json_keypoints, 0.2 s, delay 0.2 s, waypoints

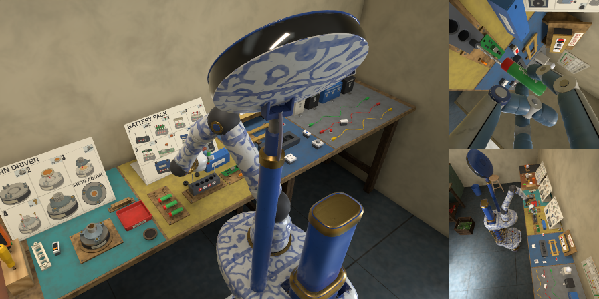R 506 -19 183, 46 -74 -49, 21 -45 87, 23, tips 0 29 103, 14 5 151, -14 5 151. Base. Camera -481 571 1138, 64 -45 -62, -57 -82 0
{"arm": {"points": [450.6, 70.0, 242.6, 501.2, -9.0, 164.8, 510.1, -28.4, 202.2], "thumb": [0.0, 28.6, 102.6], "index": [14.4, 4.7, 150.6], "middle": [-14.1, 4.7, 150.7]}, "base": [0.0, 0.0, 0.000]}

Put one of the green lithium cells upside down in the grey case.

{"arm": {"points": [441.0, 61.6, 210.8, 494.7, -27.2, 148.7, 500.6, -37.4, 175.2], "thumb": [0.0, 28.2, 101.3], "index": [-0.4, 2.7, 145.7], "middle": [0.4, 2.7, 145.6]}, "base": [0.1, 0.5, 0.000]}
